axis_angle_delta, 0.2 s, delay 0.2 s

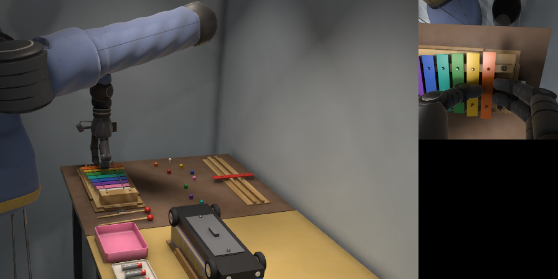R 609 155 33, -3 -5 -100, 47 88 -6, 17, tips 0 -21 158, 15 18 161, -15 18 160. Base. Camera -525 -1239 719, 74 60 -31, 65 -76 6

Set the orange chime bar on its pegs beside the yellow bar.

position: 0.0 0.0 -0.1; rotation: 0.66 -0.47 -0.58 0.1; gripper: 2.3; thumb: 0.0 -0.4 0.1; index: 0.0 0.3 0.0; middle: 0.0 0.3 0.0
base: 0.0 0.0 0.0
